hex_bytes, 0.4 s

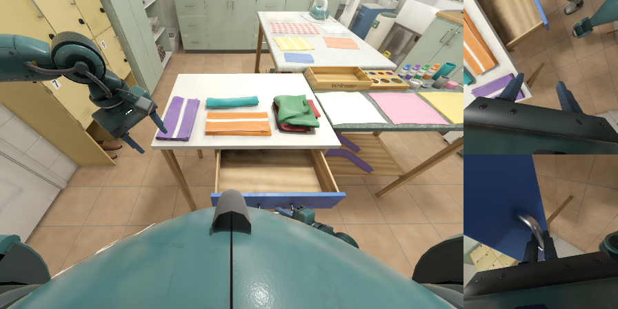R 170 605 212, -52 57 64, 0 75 -67, 12. L -211 322 308, 15 98 10, -64 17 -75, 66. Base. Head 0 52. Camera 1334, 0 78 62, 100 0 0

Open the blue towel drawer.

7D08597AC800800800FF080080080080080080065A800800800800800
